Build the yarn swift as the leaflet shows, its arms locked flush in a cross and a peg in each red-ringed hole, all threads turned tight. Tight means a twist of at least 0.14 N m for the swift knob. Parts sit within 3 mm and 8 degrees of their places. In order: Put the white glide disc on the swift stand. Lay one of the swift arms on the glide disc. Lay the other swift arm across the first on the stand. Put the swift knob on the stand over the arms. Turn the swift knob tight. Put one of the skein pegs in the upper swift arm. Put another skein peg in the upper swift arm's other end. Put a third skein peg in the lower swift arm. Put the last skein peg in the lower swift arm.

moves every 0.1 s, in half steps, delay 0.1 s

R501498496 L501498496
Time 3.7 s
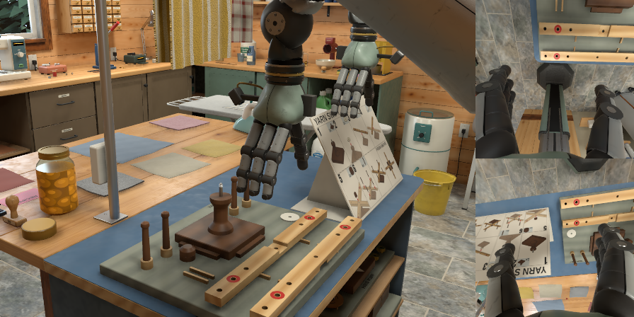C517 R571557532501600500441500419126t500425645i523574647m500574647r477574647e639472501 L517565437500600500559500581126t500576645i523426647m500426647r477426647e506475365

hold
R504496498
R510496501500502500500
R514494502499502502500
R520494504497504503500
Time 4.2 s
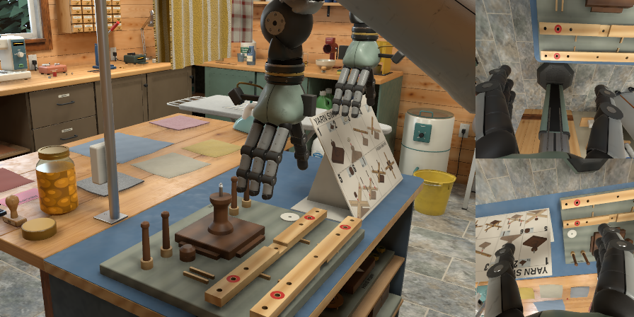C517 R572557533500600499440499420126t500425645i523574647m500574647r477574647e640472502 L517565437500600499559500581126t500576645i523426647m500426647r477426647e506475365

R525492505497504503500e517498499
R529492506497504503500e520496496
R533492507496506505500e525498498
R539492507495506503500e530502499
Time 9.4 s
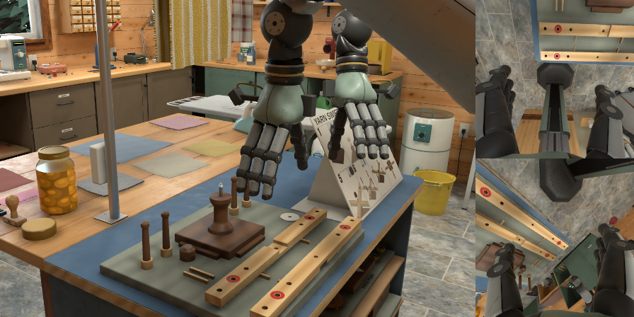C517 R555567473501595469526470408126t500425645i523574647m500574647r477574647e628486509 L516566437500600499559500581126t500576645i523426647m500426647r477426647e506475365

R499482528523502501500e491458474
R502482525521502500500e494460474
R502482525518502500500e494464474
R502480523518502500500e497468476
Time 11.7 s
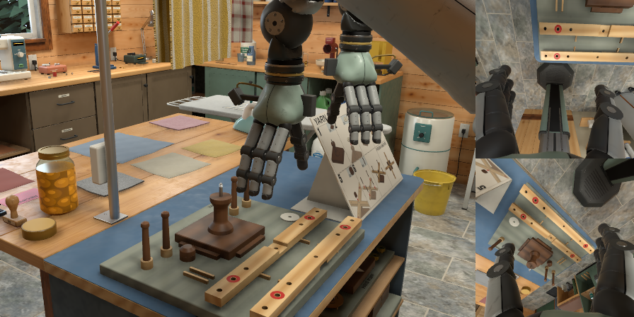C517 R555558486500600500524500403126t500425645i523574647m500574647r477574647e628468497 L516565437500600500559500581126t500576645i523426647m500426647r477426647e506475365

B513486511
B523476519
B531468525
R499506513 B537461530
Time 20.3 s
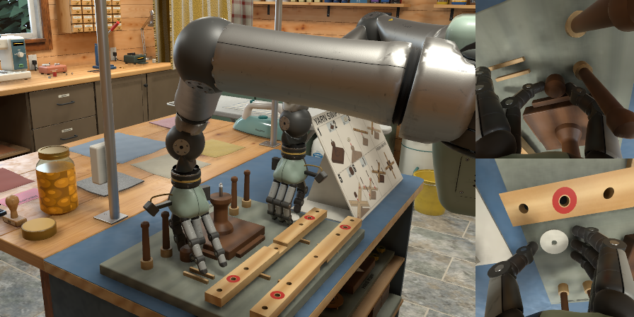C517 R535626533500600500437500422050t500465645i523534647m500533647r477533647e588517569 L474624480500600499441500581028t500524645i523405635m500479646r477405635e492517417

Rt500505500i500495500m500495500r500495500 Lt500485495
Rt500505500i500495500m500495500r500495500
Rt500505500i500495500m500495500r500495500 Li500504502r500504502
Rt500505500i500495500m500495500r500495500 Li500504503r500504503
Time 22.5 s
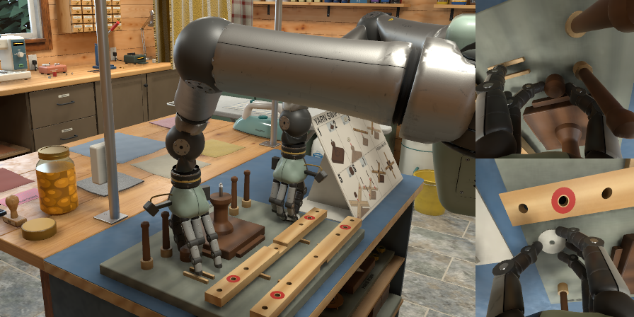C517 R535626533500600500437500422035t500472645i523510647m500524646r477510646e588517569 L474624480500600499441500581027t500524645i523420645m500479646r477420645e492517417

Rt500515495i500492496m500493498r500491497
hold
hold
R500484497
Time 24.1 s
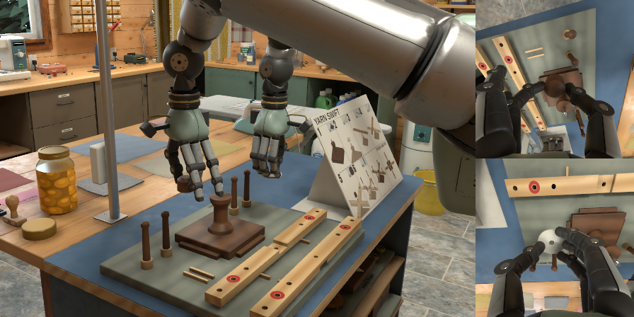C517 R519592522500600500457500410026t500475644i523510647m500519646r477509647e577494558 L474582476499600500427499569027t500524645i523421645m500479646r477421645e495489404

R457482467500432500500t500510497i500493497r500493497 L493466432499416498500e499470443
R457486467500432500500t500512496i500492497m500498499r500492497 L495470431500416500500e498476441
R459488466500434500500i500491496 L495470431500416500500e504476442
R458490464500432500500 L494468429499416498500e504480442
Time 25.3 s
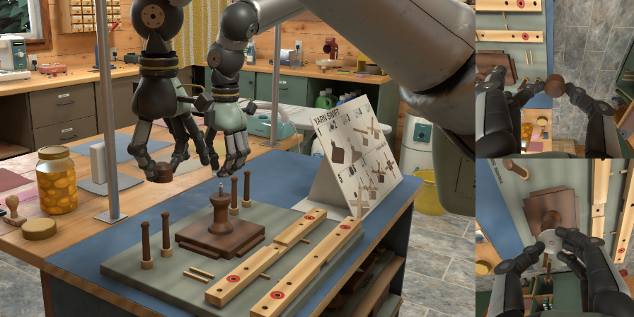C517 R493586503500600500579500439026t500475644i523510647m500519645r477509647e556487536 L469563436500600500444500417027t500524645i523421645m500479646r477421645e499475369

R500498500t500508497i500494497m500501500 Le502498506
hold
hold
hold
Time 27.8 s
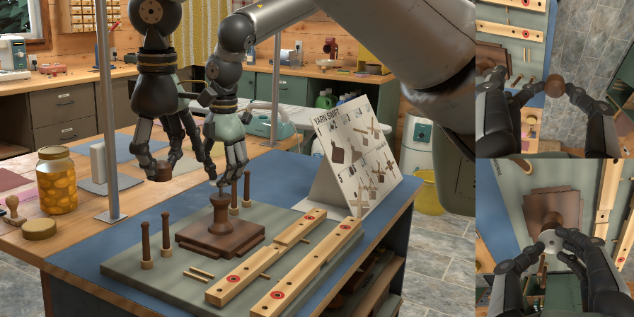C517 R493592504500600500583500444027t500475644i523510647m500520645r477509647e555490536 L469562434500600500452500412027t500524645i523421645m500479646r477421645e501474368

R503502500
Rt500510498i500493498m500498500
Rt500511496i500492497r500493497
Rt500510498i500493498
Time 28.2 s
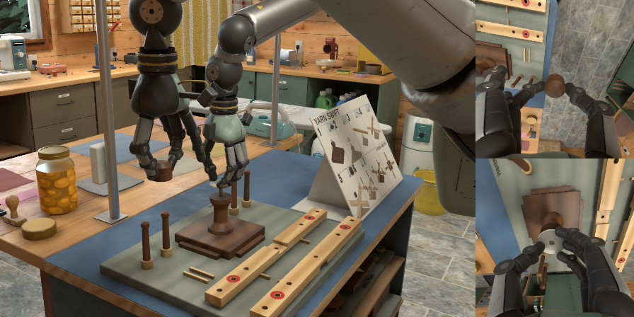C517 R493593504500600500583500444026t500475644i523510647m500519645r477509647e555490536 L469562434500600500452500412027t500524645i523421645m500479646r477421645e501474368

Rt500508498i500494498m500501500r500494498
hold
R504500499 L503498500501500502500
hold
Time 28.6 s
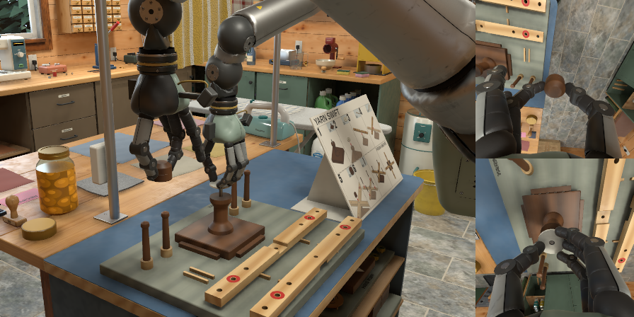C517 R493593505500600500583500444026t500475644i523510647m500519645r477509647e555490536 L469562434500600500452500412027t500524645i523421645m500479646r477421645e501474368

hold
hold
R503504500
R503508500
R503510500
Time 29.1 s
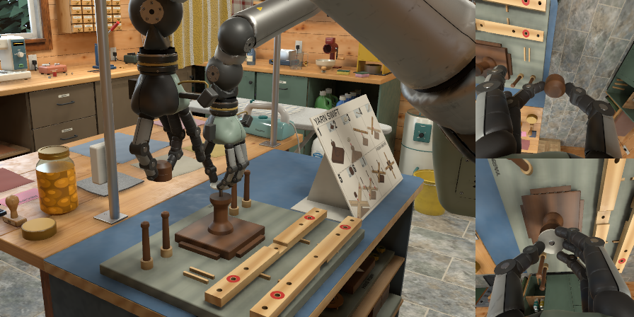C517 R493594504500600500583500444027t500475645i523510647m500520645r477509647e555491537 L469562435500600500452500412027t500524645i523421645m500479646r477421645e501474367

R503510500
R503510500
R503510500
R503510500
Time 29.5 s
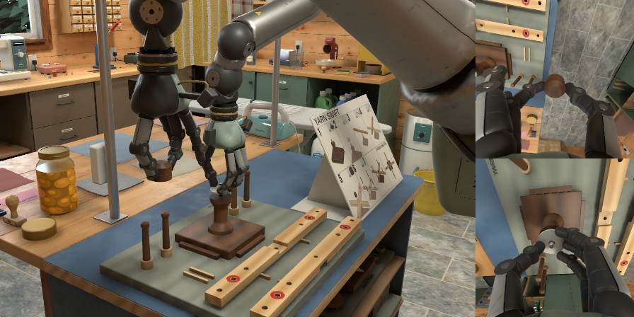C517 R493597505500600500583500444027t500475645i523509647m500520645r477509647e554492537 L469562435500600500452500412027t500524645i523421645m500479646r477421645e501474367

R503510500
R502510499
R502510499
hold
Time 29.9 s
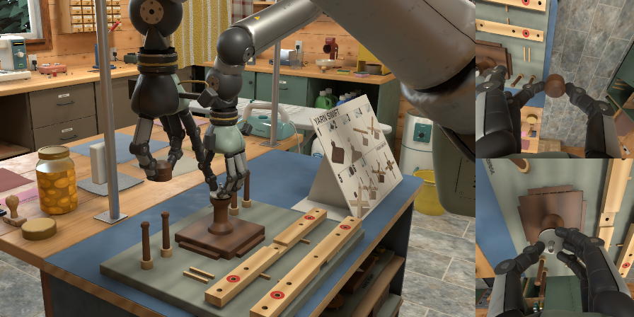C517 R493599504500600500583500444027t500475645i523509647m500520645r477509647e553494537 L469562435500600500452500412027t500524645i523421645m500479646r477421645e501474367

R503500500
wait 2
Rt500507498i500497498r500497498
R503496500t500500499i500507500m500505501r500507500
Rt500494500i500516500m500510501r500519500
Rt500491501i500521500m500512501r500517500
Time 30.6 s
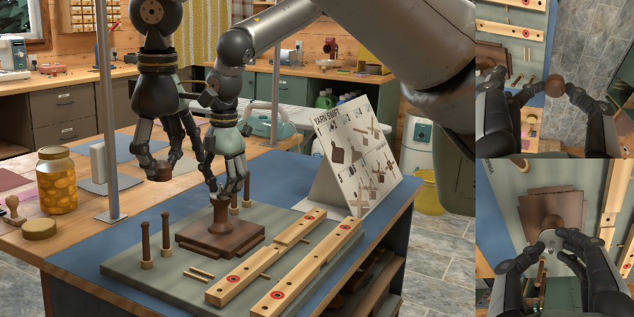C517 R493600505500600500583500444027t500476644i523510647m500520645r477510647e553494537 L469562435500600500452500412027t500524645i523421645m500479646r477421645e501474367

Rt500490501r500517500
Rt500494501i500511500r500510500
Rt500497500
R503494500
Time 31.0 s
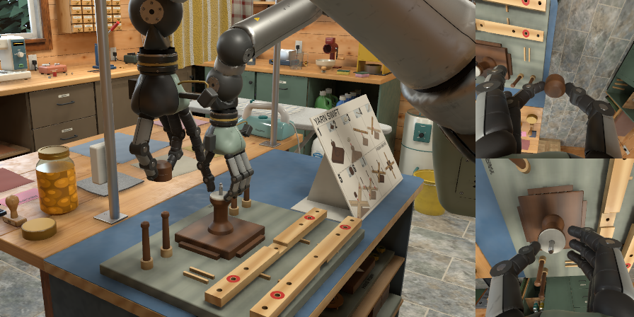C517 R493599505500600500583500444047t500467645i523531647m500532646r477530647e553494537 L469562435500600500452500412027t500524645i523421645m500479646r477421645e501474367

R505472496
R512450489
R532448463
R555460433
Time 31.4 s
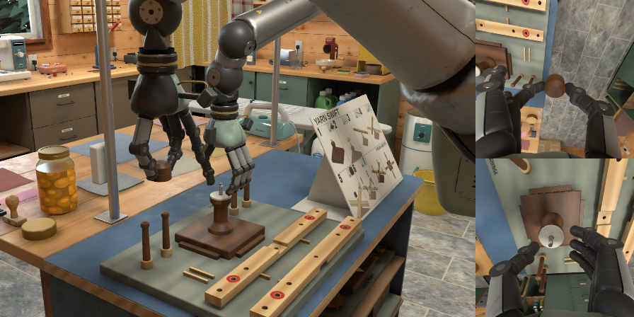C517 R495593503500600500583500444048t500466645i523532647m500532646r477531647e556490537 L469562435500600500452500412027t500524645i523421645m500479646r477421645e501474367

R569476415e503478488 L503498498
R573494411e494488482
R569522415e480506480
R560546424
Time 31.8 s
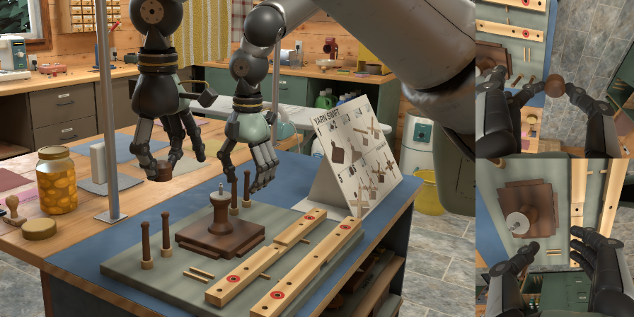C517 R507589487499600501583501444048t500466645i523532647m500532646r477531647e556486535 L470562434500600500452500412027t500524645i523421645m500479646r477421645e501474367

R538572451
R519588478
R509580496
R503556500
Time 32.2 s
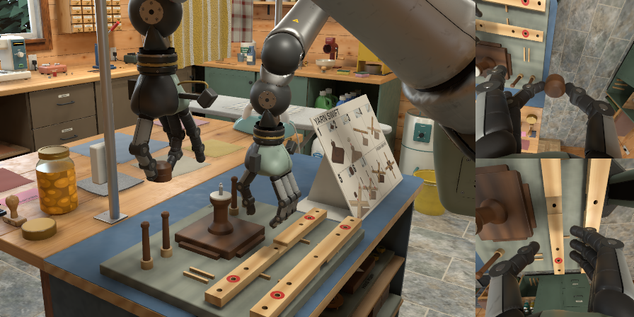C517 R516603476500600501583500444048t500466645i523532647m500532646r477532647e549495531 L469562434500600500452500412027t500524645i523421645m500479646r477421645e500474367

R503526500
hold
hold
hold
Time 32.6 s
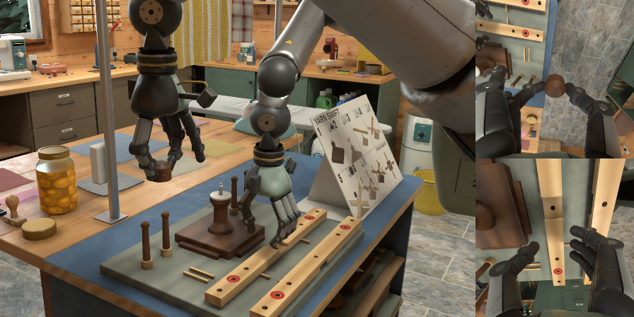C517 R516611476500600500583500444048t500466645i523532647m500532646r477532647e547500531 L469562434500600500452500412027t500524645i523421645m500479646r477421645e501474367

R501500502
hold
R501500502
R500500503
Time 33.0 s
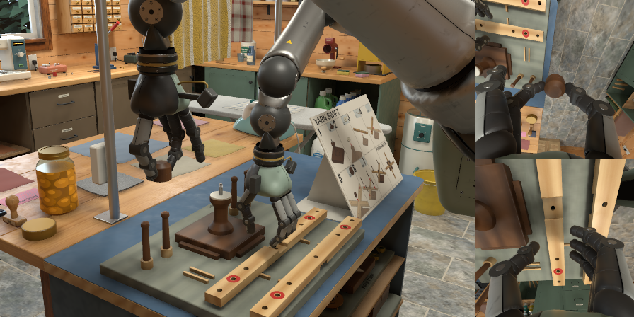C517 R516611476500600500583500444048t500466645i523532647m500532646r477532647e547500531 L469562434500600500452500412027t500524645i523421645m500479646r477421645e501474367

hold
hold
hold
R506516501
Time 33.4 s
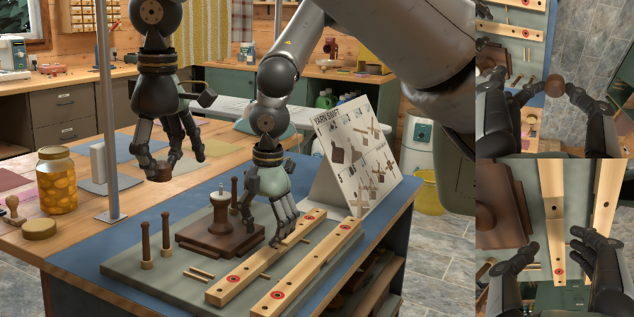C517 R515611476500600500583500444048t500466645i523532647m500532646r477532647e547500531 L469562434500600500452500412027t500524645i523421645m500479646r477421645e501474367

R508534501e491520494
R507544500
R503542500
R503540500
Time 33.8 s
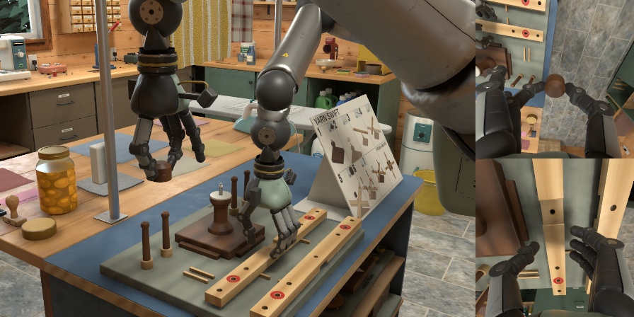C517 R516619476500600500583500444048t500466645i523532647m500532646r477532647e545504531 L469562434500600500452500412027t500524645i523421645m500479646r477421645e501474367

R503534500
R503520500
hold
hold
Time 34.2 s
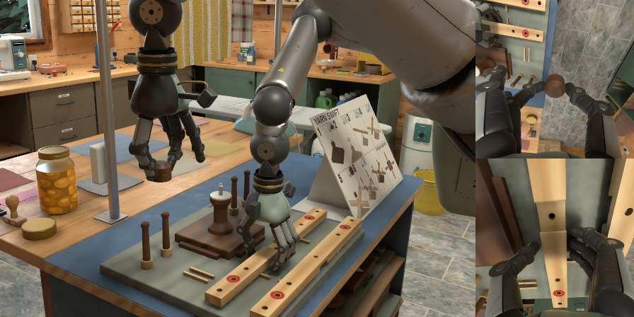C517 R516625476500600500583500444048t500466645i523532647m500532646r477532647e543509530 L469562434500600500452500412027t500524645i523421645m500479646r477421645e501474367

hold
hold
hold
R503498500
R504498499
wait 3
Rt500504500i500496500m500497500r500496500
Rt500505500i500494500m500495500r500495500
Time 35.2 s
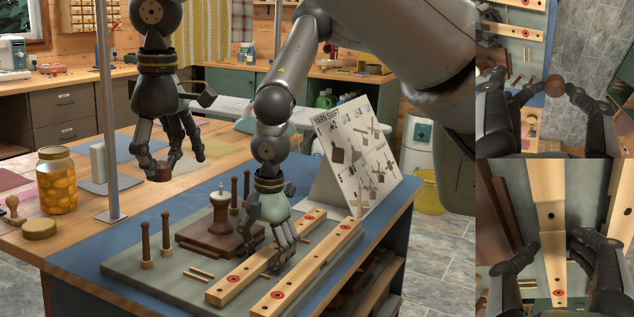C517 R517624476500600500583500444048t500466645i523532647m500532646r477532647e543509530 L469562434500600500452500412027t500524645i523421645m500479646r477421645e501474367

Rr500495500
Rt500505500i500494500m500495500r500495500
Rt500505500i500494500m500495500r500495500
Rt500505500i500494500m500495500r500495500
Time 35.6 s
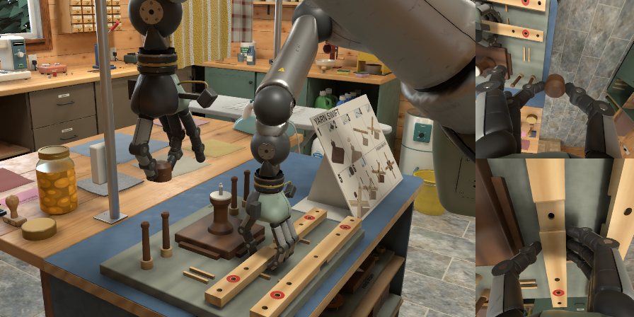C517 R517624476500600500583500444037t500471645i523525647m500527646r477526647e543509530 L469562434500600500452500412027t500524645i523421645m500479646r477421645e501474367

Rt500502500i500494500m500495500r500495500
Rt500500499i500499500m500495501r500499500
Rt500506499i500497499m500498500r500497499
R501498502t500516495i500493497m500495498r500493498
Rt500524491i500488496m500491496r500489496
Rt500525491i500487496m500489496r500488496
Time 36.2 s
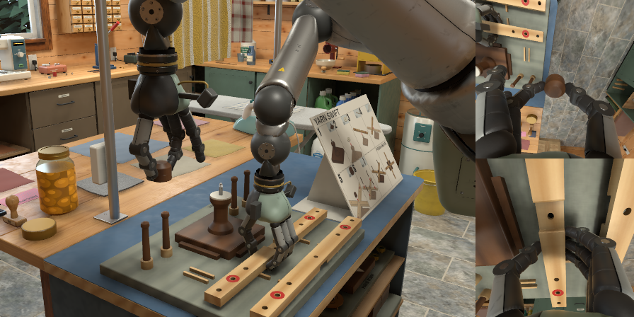C517 R517624476500600500583500444032t500473645i523523647m500523647r477523647e543509530 L469562434500600500452500412027t500524645i523421645m500479646r477421645e501474367

R503490500t500524491i500486496m500488496r500487496
R503478500
R502458499
R504438499
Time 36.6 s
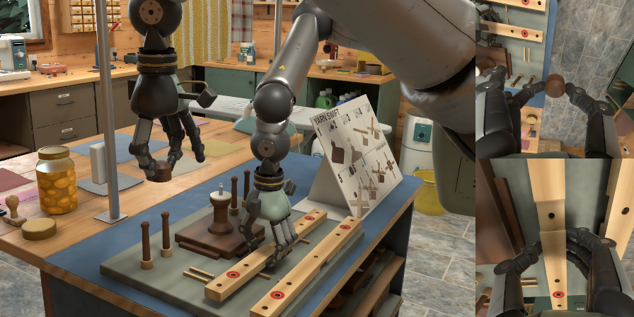C517 R516623476500600500583500444030t500475644i523523647m500523646r477523647e544508531 L469562434500600500452500412027t500524645i523421645m500479646r477421645e501474367

R501420502e520448507
R495408506501500502500e526440508
R481412512e525442503
R465424524500500500500
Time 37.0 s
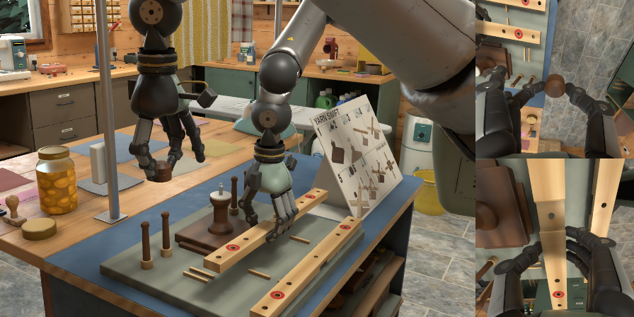C517 R515604477499600500583501444030t500475644i523523647m500523646r477523647e550494533 L469562434500600500452500412027t500524645i523421645m500479646r477421645e501474367

R451440532
R442448539
R445460537
R456468531
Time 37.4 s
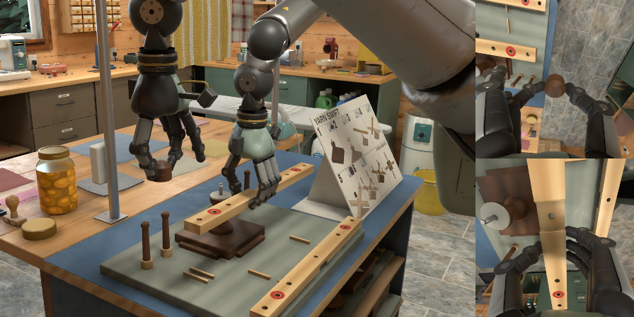C517 R505593483499600500583501444030t500475644i523523647m500523646r477523647e553490533 L469562434500600500452500412027t500524645i523421645m500479646r477421645e501474367

R473478521
R490490507
hold
hold
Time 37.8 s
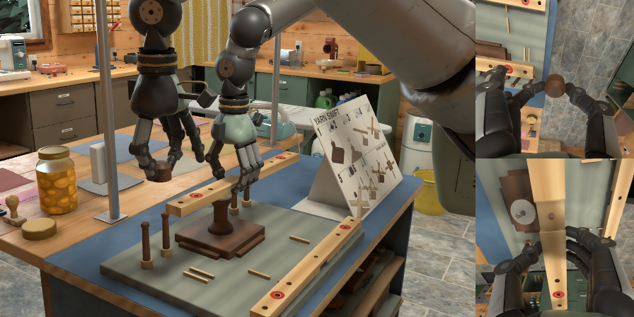C517 R498589488499600500583501444030t500475644i523523647m500523646r477523647e553488532 L469562434500600500452500412027t500524645i523421645m500479646r477421645e501474367

hold
hold
R484500512502500499500
R464502525502500496500
R453504531502500496500e477506470
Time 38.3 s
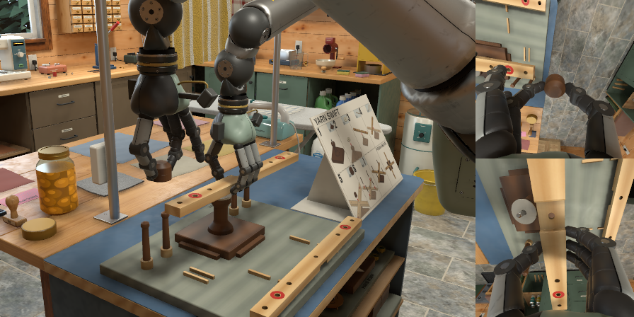C517 R497589489499600500583501444030t500475644i523523647m500523646r477523647e552488531 L469562434500600500452500412027t500524645i523421645m500479646r477421645e501474367

R453506531502500496500
R467508523503500498500
R484510512
R495506506
